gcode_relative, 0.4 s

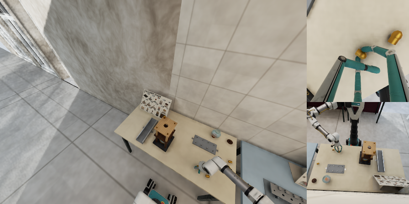R 486 -210 18, 25 5 -97, -94 -21 -26, 47, tips 0 53 154, 16 9 199, -16 9 199. Base. Camera 59 31 1148, 61 36 -71, 50 -87 -1

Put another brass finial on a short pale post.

G91 G1 X0.0 Y0.0 Z0.0 A0.0 B0.0 C0.0 S29.2
M100 (index) -6.5 -2.7 -1.4
M100 (middle) 5.9 -3.5 -1.4
